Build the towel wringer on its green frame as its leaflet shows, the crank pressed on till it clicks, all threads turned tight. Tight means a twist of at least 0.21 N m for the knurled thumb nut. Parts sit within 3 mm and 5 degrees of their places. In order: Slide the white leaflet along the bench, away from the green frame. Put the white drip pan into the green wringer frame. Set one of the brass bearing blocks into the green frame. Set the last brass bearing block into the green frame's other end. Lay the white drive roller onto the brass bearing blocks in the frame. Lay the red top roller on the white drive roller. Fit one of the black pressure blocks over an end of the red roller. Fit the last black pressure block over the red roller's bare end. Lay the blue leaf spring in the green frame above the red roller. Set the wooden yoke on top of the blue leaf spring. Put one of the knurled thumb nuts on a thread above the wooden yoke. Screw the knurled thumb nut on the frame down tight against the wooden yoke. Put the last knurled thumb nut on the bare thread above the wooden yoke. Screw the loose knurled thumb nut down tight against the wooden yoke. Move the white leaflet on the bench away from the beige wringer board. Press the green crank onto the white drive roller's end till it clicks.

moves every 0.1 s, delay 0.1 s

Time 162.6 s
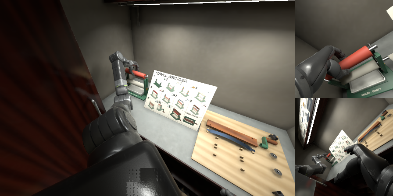C541 R549601248433494574574497567096t515488623i521606624m504606625r487607622l472604602e504624150 L476596442515597521447526420033t515478624i523431625m505430625r490457556l478458551e469596350 E563541

hold
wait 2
L501500499
L501502500
L502504500500499500500
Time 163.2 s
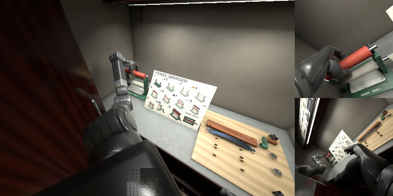C541 R549601248433494574574497567096t515488623i521606624m504606625r487607622l472604602e504624150 L476597442515597521447526419033t515478624i523431625m505430625r490457556l478458551e469597350 E563541

L502503500
L502504499
L501503499
L501504499
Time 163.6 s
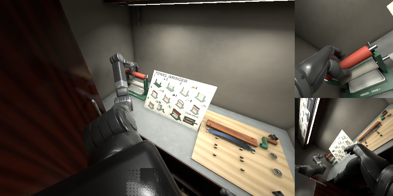C541 R549601248433494574574497567096t515488623i521606624m504606625r487607622l472604602e504624149 L477599442515597521447526419033t515478624i523431625m505430625r490457556l478458551e469598349 E563541

L501503499e504502499
L502504499
L502503499500499500500
L501503499
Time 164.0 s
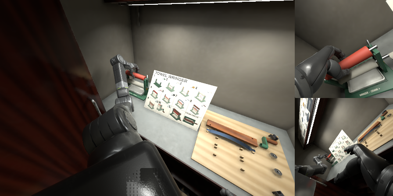C541 R549601248433494574574497567096t515488623i521606624m504606625r487607622l472604602e504624149 L477602442515597521447526419033t514478624i524430625m505430625r490457556l478458551e470599349 E563541

L501503499
L501503499
hold
hold
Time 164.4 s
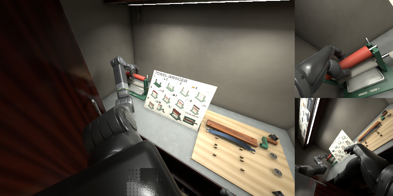C541 R549601248433494574574497567096t515488623i521606624m504606625r487607622l472604602e504624149 L477604442515597522448526419033t514478624i524430625m505430625r490457556l478458551e471600348 E563541

hold
L501498499
L501500499
L501502499
L501503499
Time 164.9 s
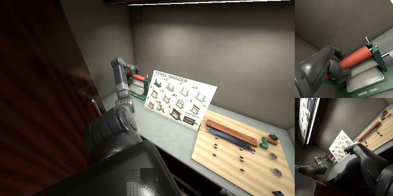C541 R549601248433494574574497567096t515488623i521606624m504606625r487607622l472604602e504624150 L476605442515597522448526419033t514478624i524430625m505430625r490457556l478458551e471601348 E563541

L501504499
L501504499
L501504499
L501503499
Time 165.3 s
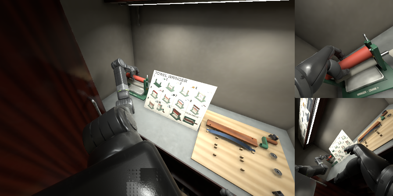C541 R549601248433494574574497567096t515488623i521606624m504606625r487607622l472604602e504624150 L476608442515597522448526419033t514478624i524430625m505430625r490457556l478458551e471602347 E563541

L501503499
L501503499
L501504499
L501504499
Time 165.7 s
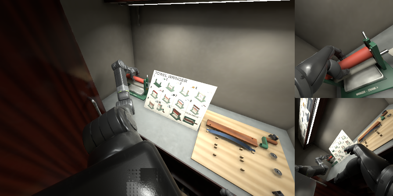C541 R549601248433494574574497567096t515488623i521606624m504606625r487607622l472604602e504624150 L476610442515597522448526419033t514478624i524430625m505430625r490457556l478458551e471603346 E563541

L501503499
L501503499
hold
hold
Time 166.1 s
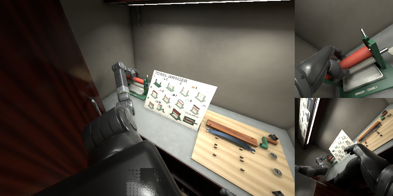C541 R549601248433494574574497567096t515488623i521606624m504606625r487607622l472604602e504624150 L476612442515596522448526419033t514478624i524430625m505430625r490457556l478458551e471603346 E563541

L501497499
hold
hold
hold
hold
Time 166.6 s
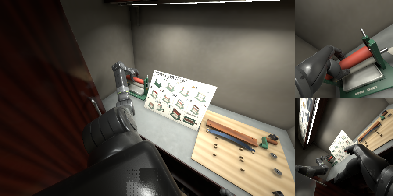C541 R549601248433494574574497567096t515488623i521606624m504606625r487607622l472604602e504625150 L476612442515597521448526419033t514478624i524430625m505430625r490457556l478458551e471603346 E563541

hold
L502499499t502476493i498513497m500511496
Lt500499500i500501500m500501500
Lt500501500i500499500m500499500
Lt500501500i500498500m500499500
Lt500501500i500498500m500498500
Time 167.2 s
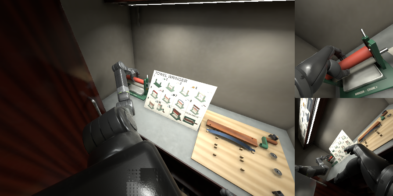C541 R549601248433494574574497567096t515488623i521606624m504606625r487607622l472604602e504625150 L477612442515597522448526419038t514480624i524428626m506428626r490457556l478458551e471603346 E563541

Lt500502500i500498500m500498500
Lt501508499i500493499m500492499r500501504l500502503
Lt501505500i500494500
Li500496500m500496500r500502507l501502506
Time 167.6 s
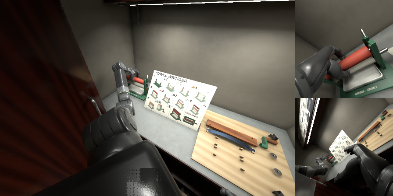C541 R549601248433494574574497567096t515488623i521606624m504606625r487607622l472604602e504625150 L477612442515597522448526419049t515486624i523422625m506421625r490458559l478460553e471603346 E563541

Lt500499500i501500500m501501500l500500504
L501493499t500498500i500501500r500500503l501500502
L501483499r500500502l500500502
L501472500r500500502
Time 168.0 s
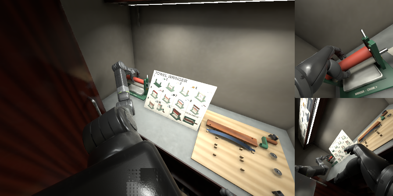C541 R549601248433494574574497567096t515488623i521606624m504606625r487607622l472604602e504625150 L477609442515597522448526419048t515485624i524422626m507422625r490459563l478460557e471602347 E563541

L501465500
L502466499r500500502l500500501
L502472499r500501501
L502483499l501500501
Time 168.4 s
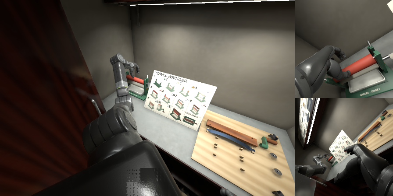C541 R549601248433494574574497567096t515488623i521606624m504606625r487607622l472604602e504625150 L477597442514597522448526419048t515484624i524422626m507422625r490459566l478460559e470597350 E563541

L501492500
L501497500
Ll500501501
L502499499
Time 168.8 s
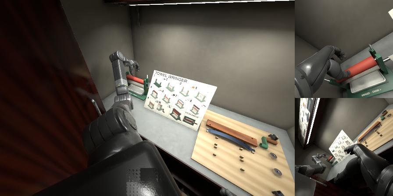C541 R549601248433494574574497567096t515488623i521606624m504606625r487607622l472604602e504625150 L477595442515597522448526419048t515484624i524422626m507422625r490460566l479461560e469596351 E563541

hold
Lt500503501i499496501m499505498
Lt500511501i497487501m498517489
Lt500521501i495479500m499530471
Lt500523498i494479497m500528456
Lt500517498i494486497m502516463
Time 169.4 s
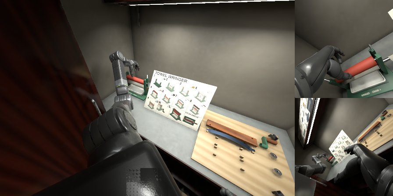C541 R549601248433494574574497567096t515488623i521606624m504606625r487607622l472604602e504625150 L477595442515597522448526419063t515504625i519401626m505452596r490460566l479461560e469596351 E563541

Lm501505482
Lm500501494
Lm500500497
L503498498t500498501i500502501
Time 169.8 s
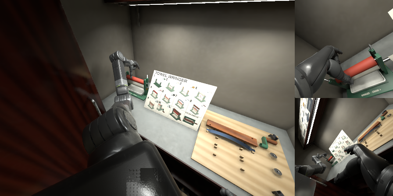C541 R549601248433494574574497567096t515488623i521606624m504606625r487607622l472604602e504625150 L477595442515597522448526419071t515512623i515395624m506457576r490460566l479461560e469596351 E563541

L509496488500502500500t500492501i500508501
L518493477500504500500t500489501i500511501
L526490466500505500500t500487501i500512501
L531488460500506500500i500507499
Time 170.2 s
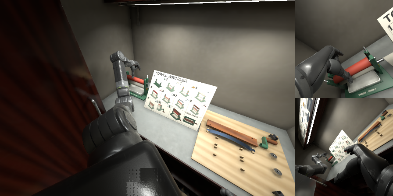C541 R549601248433494574574497567096t515488623i521606624m504606625r487607622l472604602e505625150 L482593435516596521445526421055t515502625i515407626m506456574r490460566l479461560e472600348 E563541

L533488457500507500500i500508499
L533489457500507501500t500497498i500510499
L532489457499507500500t500492499i500512500
L532488457499507500500t500490499i500513500e507511491
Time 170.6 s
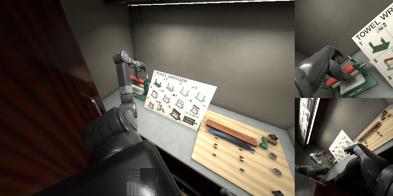C541 R549601248433494574574497567096t515488623i521606624m504606625r487607622l472604602e504625150 L494589418517596521438527426041t515494624i515419625m506456574r490460566l479461560e476607344 E563541

L533487457499507500500t500489500i500507500e493509491
L533488457499507500500t500489500i500505500e478506492
L533488457499507500500t500498500i500503500e469502493
L533488457499507500500t501486498i502518497m500500498r500499498l500499498e467498496
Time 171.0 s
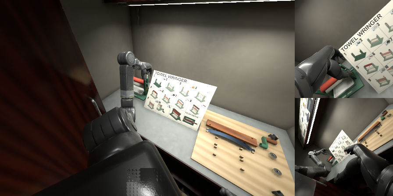C541 R549601248433494574574497567096t515488623i521606624m504606625r487607622l472604602e504625150 L506584401518596519432526432025t515482624i515427625m506457574r490460566l479461560e470610340 E563541

L533488457500507500500t500499500i500502500m500499500r500499500l501500500e466492499
L534488457499507500500t500497500m500500501r500500501e466487502
L533488457499507500500t500502501m500500501l500500501e472483505
L532488459499507499500e476480508
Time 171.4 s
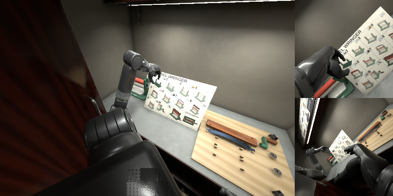C541 R549601248433494574574497567096t515488623i521606624m504606625r487607622l472604602e504625150 L518580384519597517426526438020t515478624i515430625m506456574r490460566l479461560e458605341 E563541

L526491466499506499500e486484508
L520493476499504500500
L512496487
L506498495
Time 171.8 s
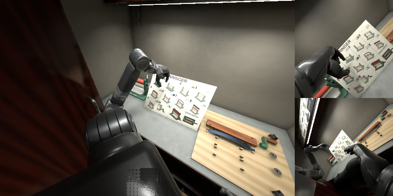C541 R549601248433494574574497567096t515488623i521606624m504606625r487607622l472604602e504625150 L526577374520597516422526442020t515478624i515429625m506456574r490460566l478461560e454600344 E563541

hold
hold
hold
B501499497
